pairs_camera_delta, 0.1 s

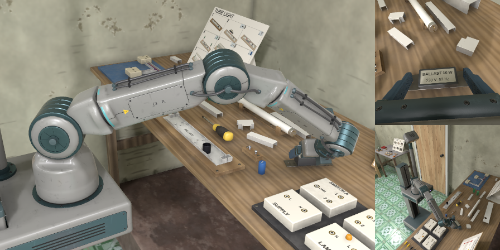R 361 86 1290, -7 23 97, 100 -3 8, 100. Base. Camera 1528, 1 -90 -44

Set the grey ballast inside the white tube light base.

position x=-1 y=+9 z=+10 rotation rx=+0.0 ry=+0.1 rz=+0.0
